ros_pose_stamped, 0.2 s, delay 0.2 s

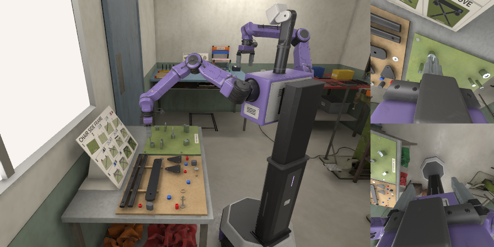R 357 -38 464, 0 0 -100, 0 -100 0, 94. L 379 632 101, 0 0 -100, 95 -32 0, 5. Base. Camera -743 992 702, 80 -43 -41, -47 -88 1
right_pose: {position: {x: 0.3566, y: -0.0375, z: 0.4636}, orientation: {x: 1.000, y: 0.000, z: 0.000, w: 0.000}}
right_gripper: {position: 0.0940}
left_pose: {position: {x: 0.3788, y: 0.6321, z: 0.1010}, orientation: {x: 0.812, y: 0.584, z: 0.001, w: 0.000}}
left_gripper: {position: 0.0047}
base: {forward: 0.0000, left: 0.0000, turn_left: 0.000}

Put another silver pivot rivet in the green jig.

right_pose: {position: {x: 0.3566, y: -0.0374, z: 0.4636}, orientation: {x: 1.000, y: 0.000, z: 0.000, w: 0.000}}
left_pose: {position: {x: 0.3763, y: 0.6225, z: 0.0960}, orientation: {x: 0.812, y: 0.584, z: 0.001, w: 0.000}}
left_gripper: {position: 0.0000}
base: {forward: 0.0000, left: 0.0000, turn_left: -0.001}
